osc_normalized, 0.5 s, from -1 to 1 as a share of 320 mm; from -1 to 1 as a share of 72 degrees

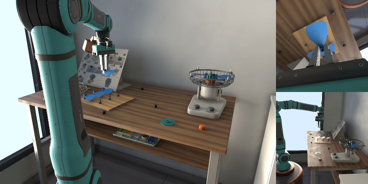R 553 40 213, 0 1 -100, -77 64 0, 13. Base. Camera -497 -293 441, 94 14 -32, 14 -99 0

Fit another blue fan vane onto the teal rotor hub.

[0.040, -0.417, 0.057, 0.001, 0.000, -0.136, 0.99, 0.000, 0.000, 0.000]
